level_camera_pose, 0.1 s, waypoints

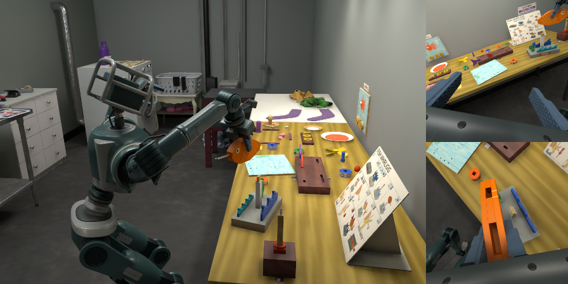R 98 431 1226, 27 87 42, 78 6 -63, 25. L -294 368 1821, 88 27 -38, -47 44 -77, 110. Base. Camera 709, -1 32 95, 100 3 0
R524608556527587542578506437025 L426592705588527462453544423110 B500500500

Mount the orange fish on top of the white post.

R525613564525583549588502452000 B499500500
